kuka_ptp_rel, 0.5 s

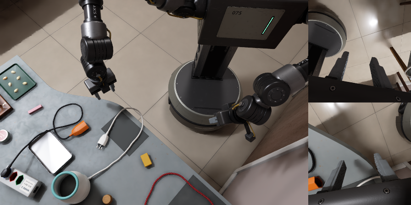R joints -23 121 6 106 -63 22 81, 400 -564 58, 0 1 -100, -62 78 1, 58. L joints 122 -10 -126 78 -32 48 -144, 502 -104 96, -20 -25 -95, 36 -92 17, 44. Torso joints 552. Camera 829 -331 925, -42 -3 -91, -7 100 1

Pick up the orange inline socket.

R: PTP_REL {A1 -8.97, A2 8.40, A3 -1.29, A4 -14.65, A5 7.19, A6 10.00, A7 -39.33}
L: PTP_REL {A1 -9.26, A2 0.49, A3 15.57, A4 -4.60, A5 0.68, A6 -5.97, A7 22.07}
